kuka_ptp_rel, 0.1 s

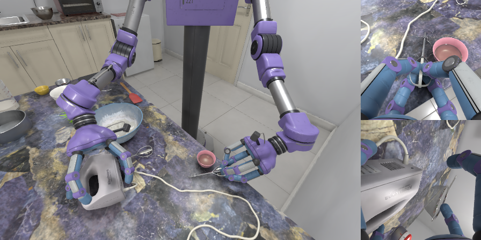R joints 24 20 70 67 -62 9, 796 -346 92, 71 35 -61, 70 -30 64, 156, tips 0 -104 175, 72 0 179, 0 72 179, -134 3 164. L joints 45 -1 28 86 -88 61, 730 21 31, 12 -84 -52, -65 -46 60, 0, tips 0 6 171, 5 1 170, 1 -10 173, -12 0 172. Camera 1023 -154 544, -74 5 -67, 5 100 1

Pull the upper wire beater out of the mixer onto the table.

R: GRIP(145.8)
R: SET_thumb({thumb_x 0.0, thumb_y 1.0, thumb_z -0.1})
R: SET_ring({ring_x -0.1, ring_y -1.0, ring_z 0.5})
